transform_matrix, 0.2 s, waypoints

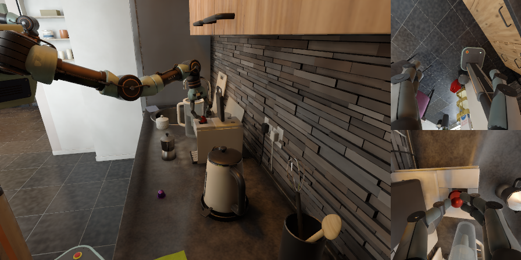R 686 -432 238, 12 -19 -98, -70 68 -21, 15, tips 0 -17 145, 12 15 146, -12 16 146. L 314 326 438, 0 0 -100, 0 -100 0, 126, tips 0 75 145, 12 -74 147, -12 -74 147. Camera -149 -1027 605, 73 56 -40, 60 -80 -2
right matrix: -0.705 -0.700 0.116 0.686 -0.707 0.681 -0.188 -0.432 0.053 -0.215 -0.975 0.238; gripper: 0.015; thumb: 0.000 -0.017 0.145; index: 0.012 0.015 0.146; middle: -0.012 0.016 0.146
left matrix: 1.000 0.000 -0.002 0.314 0.000 -1.000 0.000 0.326 -0.002 0.000 -1.000 0.438; gripper: 0.126; thumb: 0.000 0.075 0.145; index: 0.012 -0.074 0.147; middle: -0.012 -0.074 0.147

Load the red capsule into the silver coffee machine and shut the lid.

right matrix: -0.705 -0.699 0.117 0.686 -0.707 0.681 -0.189 -0.433 0.053 -0.216 -0.975 0.231; gripper: 0.000; thumb: 0.000 -0.010 0.142; index: 0.012 0.008 0.144; middle: -0.012 0.010 0.144
left matrix: 1.000 0.000 -0.001 0.314 0.000 -1.000 0.000 0.326 -0.001 0.000 -1.000 0.438
